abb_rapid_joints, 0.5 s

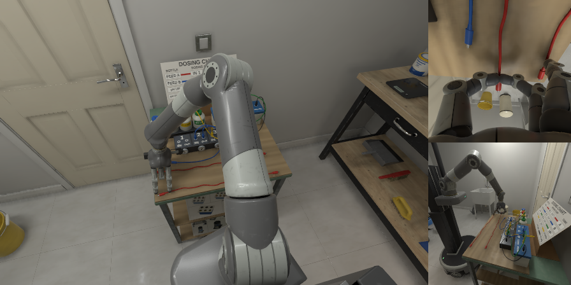R joints 23 56 37 105 144 -35 61, 596 103 806, 4 16 -99, -97 22 -1, 0, tips 0 -12 158, 30 97 175, 0 9 161, -30 95 176. Torso joints 800. Base. Head -28 50. Camera 8 121 1665, 57 -30 -77, -46 -89 0
MoveAbsJ [22.7,56.4,36.8,104.8,144.0,-35.1,61.4], vmax, fine, tool0;
g_MoveTo 0.0;
Set_thumb [0.0,-12.1,158.4];
Set_index [30.3,97.3,175.2];
Set_middle [0.0,9.0,160.7];
Set_ring [-30.3,94.7,176.1];
Set_torso [800.2];
Set_base [0.0,0.0,0.0];
Set_head [-27.5,50.3];

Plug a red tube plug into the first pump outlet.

MoveAbsJ [19.4,53.0,36.0,102.4,147.2,-44.6,63.6], vmax, fine, tool0;
Set_thumb [0.0,3.7,148.1];
Set_index [30.3,96.0,175.6];
Set_middle [0.0,-15.3,143.2];
Set_ring [-30.3,95.2,175.6];
